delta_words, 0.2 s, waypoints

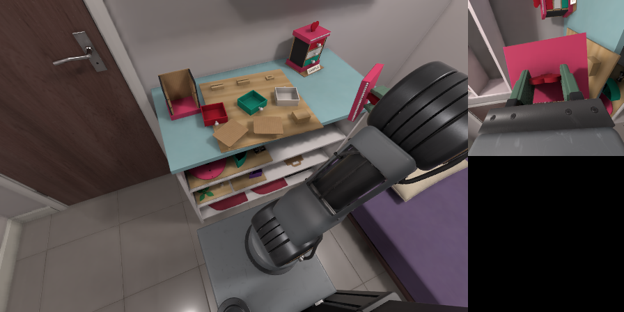R 426 395 470, -26 14 96, 15 98 -10, 46. Base. Camera 1413, 0 83 55, 100 0 0

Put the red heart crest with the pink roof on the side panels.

R left 33 up 9 away 34 ccw 5 close 9 B500500500
